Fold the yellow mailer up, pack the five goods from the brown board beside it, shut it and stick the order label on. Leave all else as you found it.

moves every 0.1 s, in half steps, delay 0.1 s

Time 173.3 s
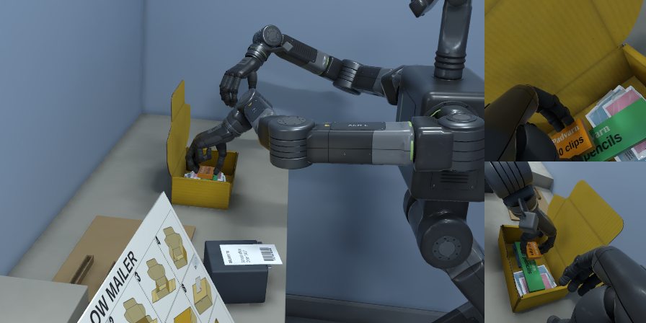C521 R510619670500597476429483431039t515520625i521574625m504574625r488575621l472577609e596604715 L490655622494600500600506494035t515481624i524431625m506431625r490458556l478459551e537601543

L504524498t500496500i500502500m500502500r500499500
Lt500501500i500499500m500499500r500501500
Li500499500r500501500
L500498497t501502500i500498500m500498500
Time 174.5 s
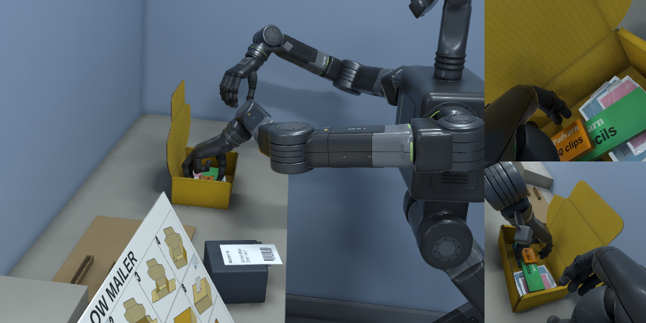C521 R511619670500597476429483431039t515520625i521574625m504574625r488575621l472577609e596604715 L490660621494600500600505494058t515490625i524417626m506417626r490460561l478460556e537604543

Lr500500502l500500502
Lr500500502
Lr500500502
L503490497r500500502
L505450497
L508408496
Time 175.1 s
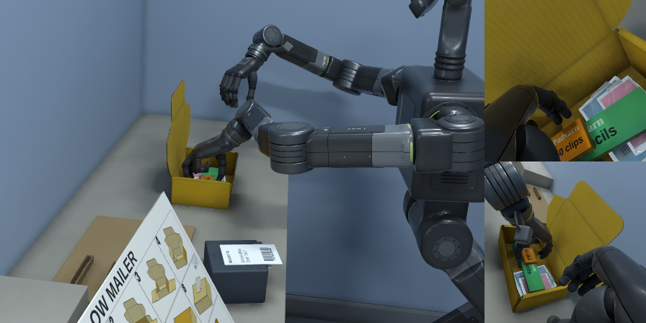C521 R511619670500597476429483431039t515520625i521574625m504574625r488575621l472577609e596604715 L490659621495600500600505494058t515490625i524417626m506417626r490460565l478461559e537604542

L513382493e492438491
R497494497498504499500 L518382481503500500500t500499500m500501500e492438478
R470488499492522491500 L514390457513496497500e492452447
R442480499487542482500t500499500m500501500 L508402429525494495500e493472407
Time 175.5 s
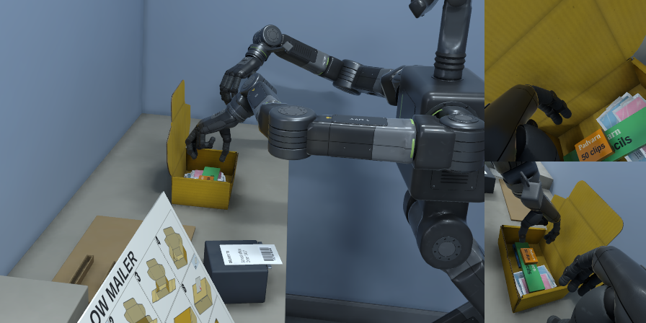C521 R510619670500597475429483432039t515520625i521574625m504574625r488575621l472577609e596604715 L492639620494600501600506494058t515490625i524417626m506417626r490460566l478461559e536594539

R422474498483554476500 L499414409533492494500i500501500e498488385
R419470499480556476500i500501500l500501500 L494422400535492492500t500498500i500502500m500502500e507496380
R420470500480556476500 L477428404536490491500t500497500i500501500l501500500e514502390
R423472502480558476500t500499500m500501500r500501500 L455434415537488489500t500492499i500503499m500505499r500500498l501500498
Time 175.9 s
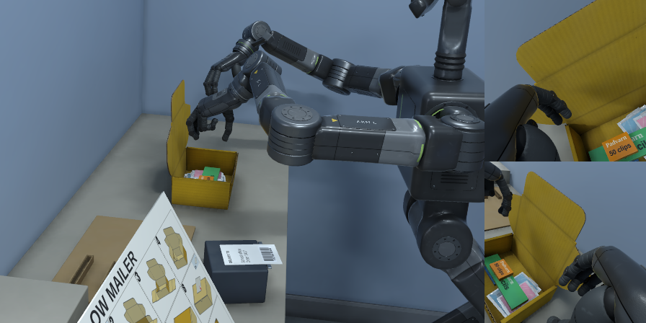C521 R497615670504593464409489460040t515519625i521574625m504575625r488575621l472577609e586603710 L492621605497598520600503500056t515489625i524418626m506418626r490460566l478461559e535590518

R423474502482558478500 L426450432536488488500t500497500i500504500m500503500r500500501l501500500
R423474502482558478500i500501500 L404460443534488486500t500496500i500503500m500503500r499500500
R422472501480556476500 L392468452534488486500t499500500r500500501
R429474499482552478500 L400470455532488490500t500498500i500501500m500502500
